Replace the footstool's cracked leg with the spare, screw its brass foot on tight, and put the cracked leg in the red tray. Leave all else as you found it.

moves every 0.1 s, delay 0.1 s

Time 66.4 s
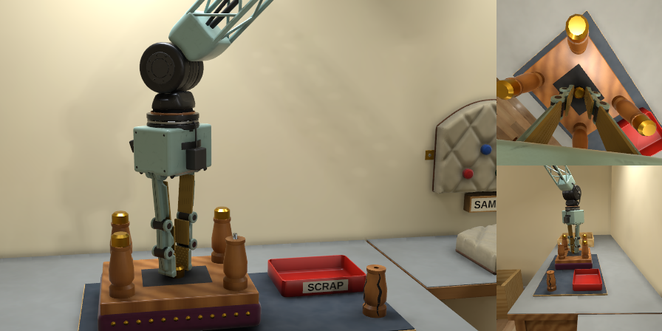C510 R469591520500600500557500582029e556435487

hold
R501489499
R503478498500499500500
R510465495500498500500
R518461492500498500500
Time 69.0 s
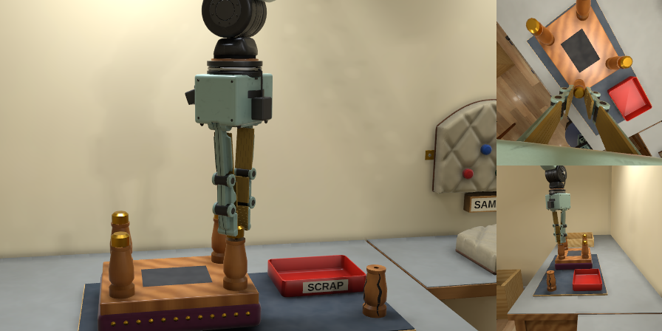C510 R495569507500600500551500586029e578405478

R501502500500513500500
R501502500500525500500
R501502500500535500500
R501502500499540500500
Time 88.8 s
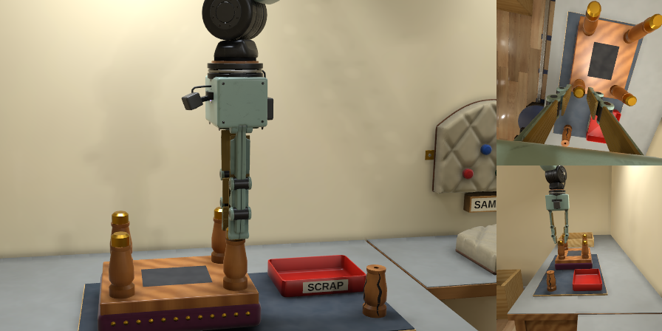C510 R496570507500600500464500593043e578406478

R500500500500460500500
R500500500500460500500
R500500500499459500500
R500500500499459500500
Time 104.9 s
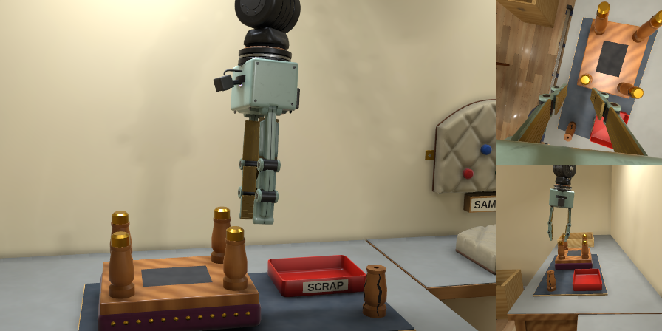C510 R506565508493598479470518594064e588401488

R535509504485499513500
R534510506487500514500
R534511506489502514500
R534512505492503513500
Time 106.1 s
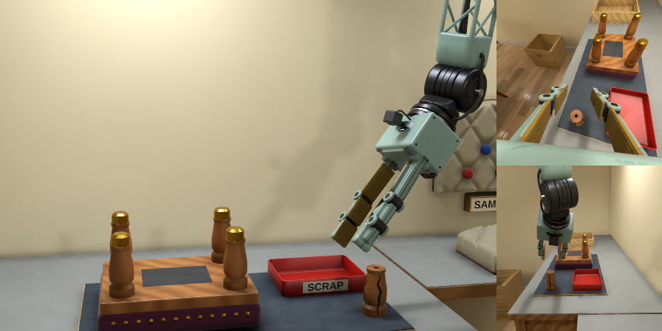C510 R552579515439573468468514594064e618401525

R524509504510502501500
R516506502508501499500
R508504501505500498500
R502501500
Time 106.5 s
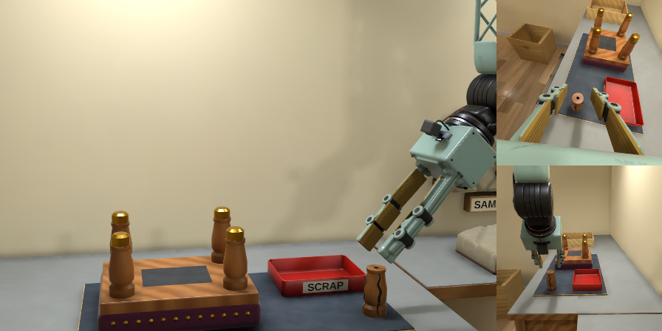C510 R561582516436574480471501596064e620401527

hold
hold
R500500500
hold
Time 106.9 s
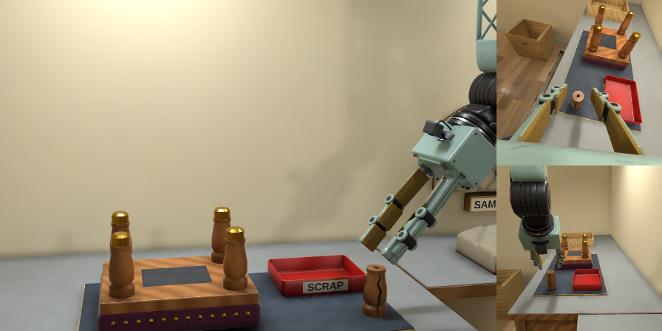C510 R561582516437575481471500596064e620401526

hold
R499510500500500500494
R498521499
R496532499
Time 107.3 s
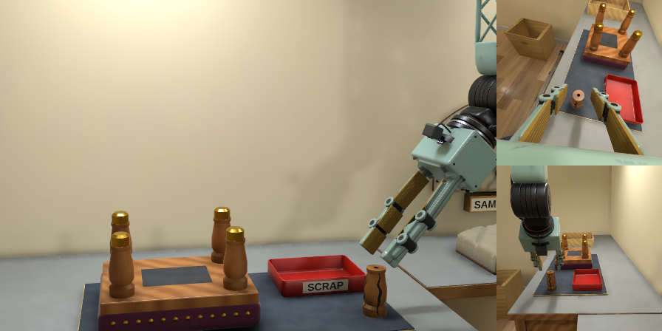C510 R561586516437575480471500596061e617405529

R496536498
R496534499
R497527500
R498519499
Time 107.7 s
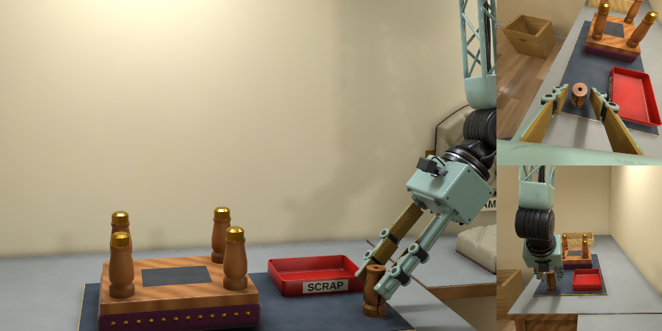C510 R559600516437575480470500596058e608419539

R498514499
R499507499
R500502500
hold
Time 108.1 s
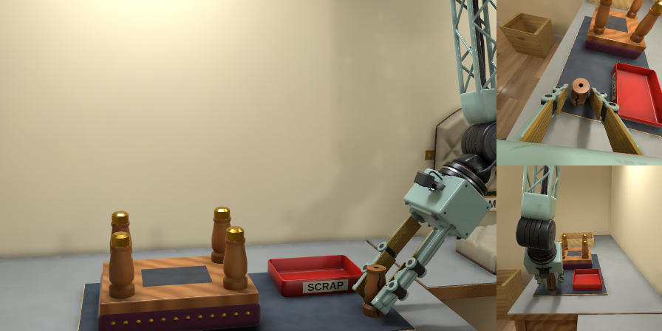C510 R559604515437575480471500596058e605423541

R500500500500500500460
R500500500500500500460
R500500500500500500460
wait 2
R500500500500500500460
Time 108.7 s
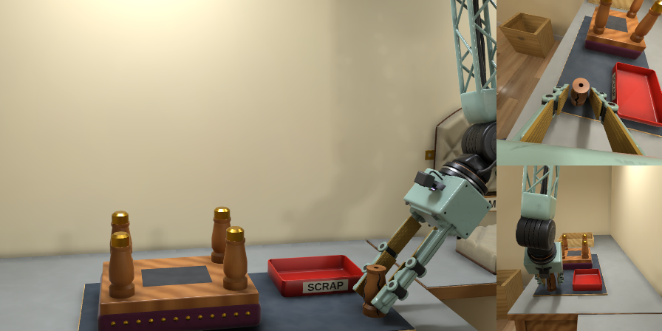C510 R559604515437575480471500596044e605423541

R500500500500500500460
hold
hold
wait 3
R499490501500502500500
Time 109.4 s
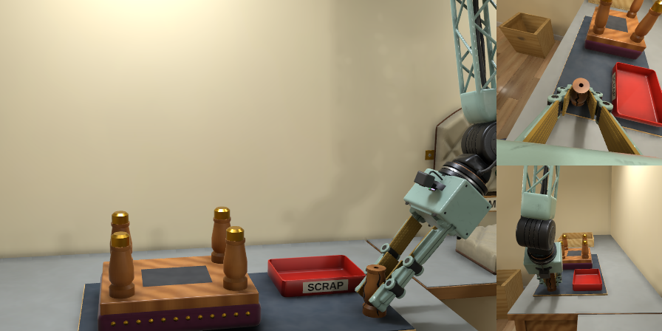C510 R559604515437575480471500596039e605423541

R498480503500504500500
R492474512501506499500
R484476524501509499500
R477482534500511499500
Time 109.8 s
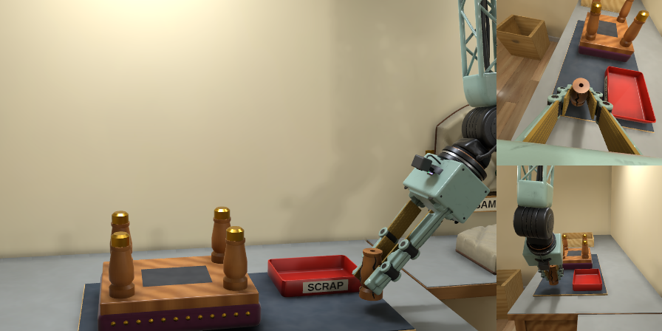C510 R555595521436576486479500598039e609413533

R474488540500513500500
R473494542501513501500
R473496541502513501500
R474498539502513501500
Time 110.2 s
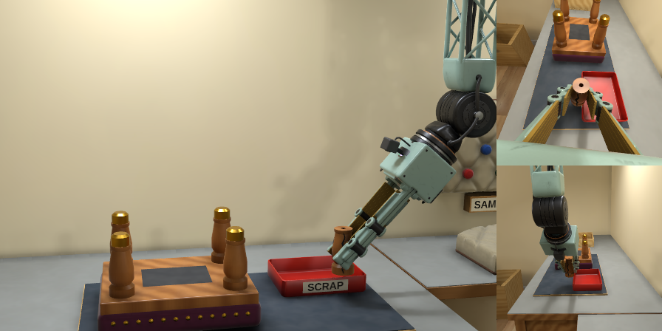C510 R544591538435576497497501600039e609410529

R476499535502512501500
R483500527502510502500
R489500517501507502500
R494500509
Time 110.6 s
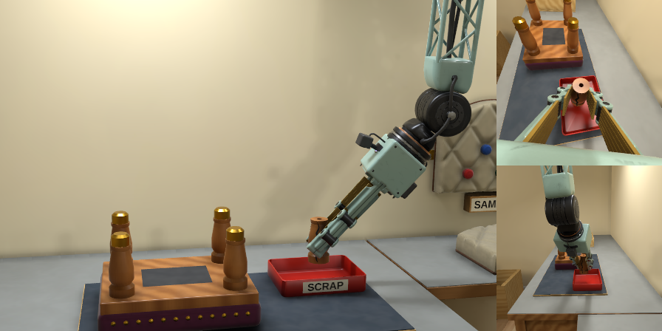C510 R536591550434575506510501600039e606411529

hold
hold
hold
R501512500
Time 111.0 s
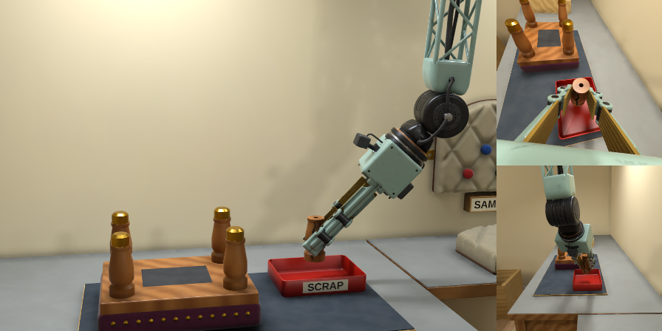C510 R536591551434575507511500599039e606412529

R500523500
R499526501
R500521500
R501515500
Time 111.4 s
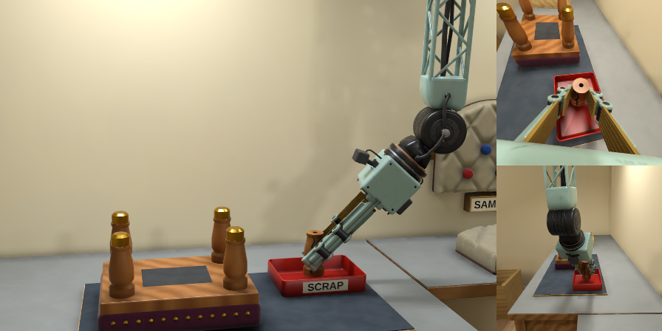C510 R536601551434575507511501599039e601420535

R500511500
R501505499
hold
R501501500500500499500
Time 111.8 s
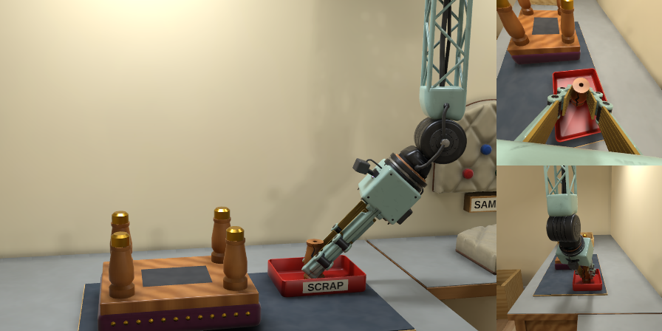C510 R536603551434575507511500599039e600423536

R500501500
R500501500500500499521
hold
hold
hold
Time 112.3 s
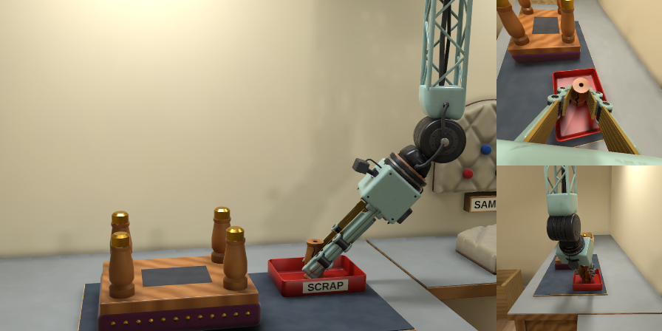C510 R536603551434575507511500599044e600423536

hold
R500500500
R501499500
R507490499
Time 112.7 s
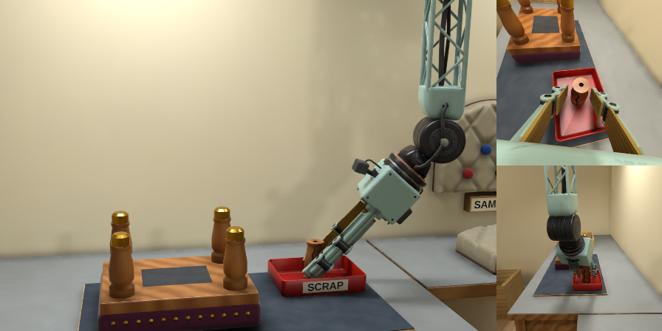C510 R536604551434575507511500599060e600422536

R514478499
R521465498
R524457498500500500520
R525452497
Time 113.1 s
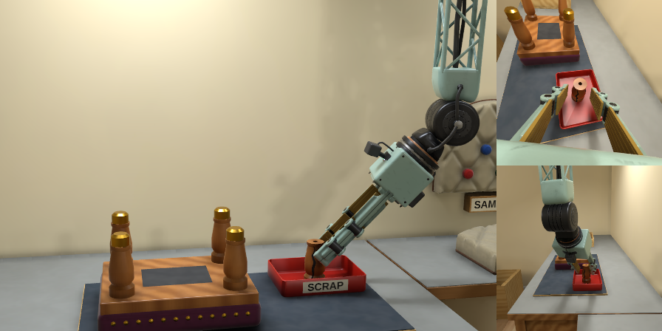C510 R544590550434575508511500599060e610410530

R524451498
R521453498
R518456498
R513467499
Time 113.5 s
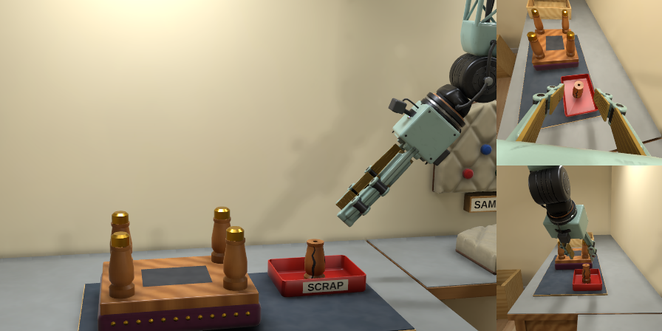C510 R553570549434575508512500599080e627392518

R509478499
R504489500
hold
hold
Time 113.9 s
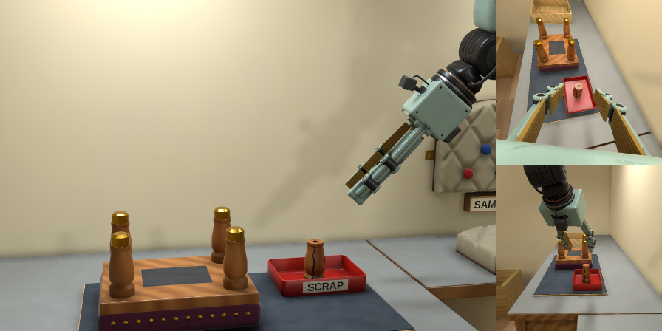C510 R556563549434575507511500599080e632387513

hold
hold
hold
hold
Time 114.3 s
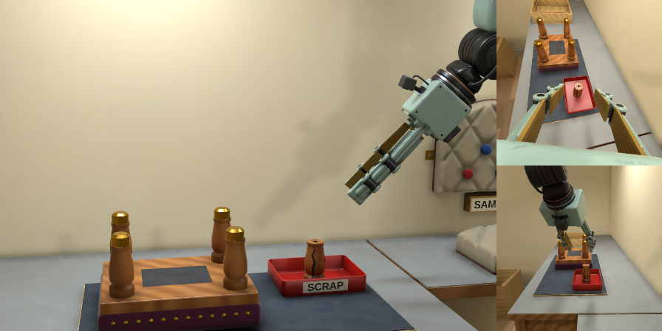C510 R556564549434575507511500599080e632388514

hold
hold
hold
hold
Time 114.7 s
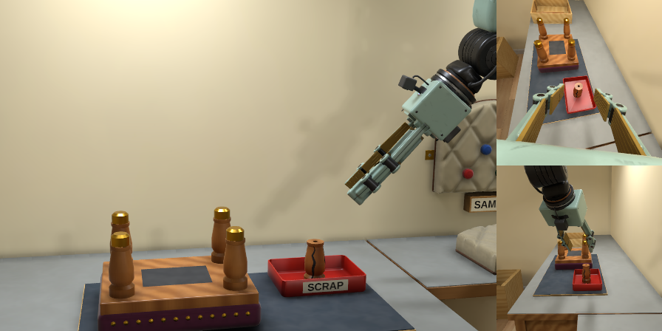C510 R556564549434575507511500599080e632388514

done
